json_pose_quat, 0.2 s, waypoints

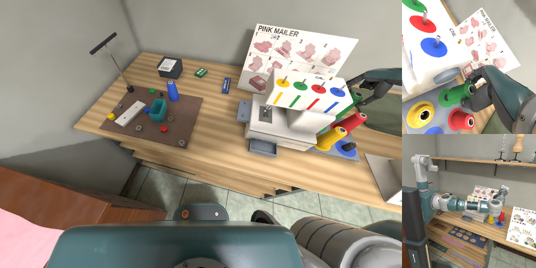R 481 -553 191, 0 0 -100, 95 32 0, 36, tips 15 19 124, 24 70 125, 6 70 125, -10 43 56, -22 42 51. Base. Head 0 59. Camera 120 -6 542, 52 0 -86, 0 -100 0
{"arm": {"position": [0.481, -0.553, 0.191], "rotation": [0.001, 0.584, 0.812, 0.001], "gripper": 0.036, "thumb": [0.015, 0.019, 0.124], "index": [0.024, 0.070, 0.125], "middle": [0.006, 0.070, 0.125], "ring": [-0.010, 0.043, 0.056], "little": [-0.022, 0.042, 0.051]}, "base": [0.000, 0.000, 0.000], "head": [-0.001, 1.027]}

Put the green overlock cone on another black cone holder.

{"arm": {"position": [0.481, -0.551, 0.170], "rotation": [0.003, 0.579, 0.816, 0.002], "gripper": 0.022, "thumb": [0.016, 0.034, 0.122], "index": [0.023, 0.063, 0.124], "middle": [0.006, 0.064, 0.123], "ring": [-0.010, 0.044, 0.055], "little": [-0.021, 0.042, 0.051]}}
